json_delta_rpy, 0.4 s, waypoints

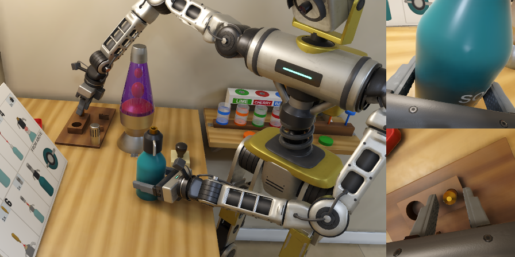R 235 -695 63, 17 -33 -93, -89 -46 0, 36. L 315 -272 52, 18 -96 -23, -98 -18 0, 81. Base. Camera 901 313 728, -68 -52 -52, -65 75 11

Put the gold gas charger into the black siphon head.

{"right": {"position": {"x": -0.5, "y": -0.3, "z": -0.2}, "grip": 0.09}, "left": {"position": {"x": 0.2, "y": 0.0, "z": 0.1}, "grip": 0.64}}
